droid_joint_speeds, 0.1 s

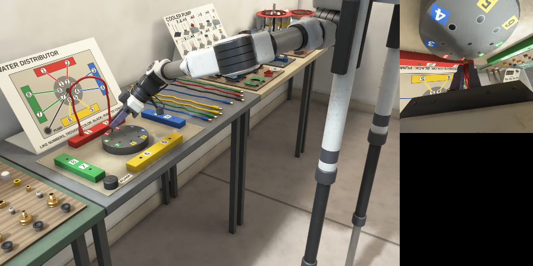R joints -87 90 112 97 -37 -60 -90, 715 462 73, 39 60 -70, -84 55 0, 13. Torso joints 679. Base. Camera -303 1047 641, 64 -61 -47, -70 -72 -2

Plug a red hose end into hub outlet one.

[0.05, 0.01, 0.16, -0.06, 0.06, 0.11, -0.14, 1.00, 0.015, 0.000, 0.000, 0.00]
